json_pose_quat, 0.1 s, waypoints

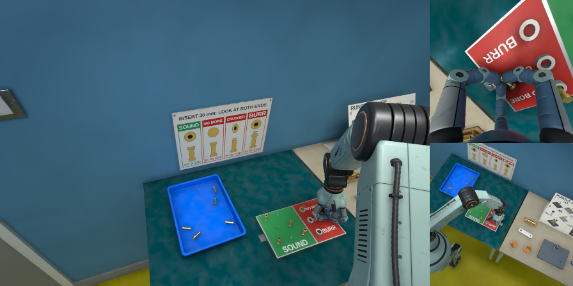R 343 -353 15, -18 -8 -98, 89 40 -20, 5, tips 0 -10 130, 9 5 131, -10 5 131. Base. Camera 55 184 732, 74 -24 -63, -31 -95 0
{"arm": {"position": [0.343, -0.353, 0.015], "rotation": [0.057, -0.542, -0.835, 0.082], "gripper": 0.005, "thumb": [0.000, -0.010, 0.130], "index": [0.009, 0.005, 0.131], "middle": [-0.010, 0.005, 0.131]}, "base": [0.000, 0.000, 0.000]}

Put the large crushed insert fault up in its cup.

{"arm": {"position": [0.343, -0.353, 0.016], "rotation": [0.058, -0.542, -0.834, 0.084], "gripper": 0.017, "thumb": [0.000, -0.016, 0.130], "index": [0.015, 0.008, 0.132], "middle": [-0.015, 0.008, 0.132]}}
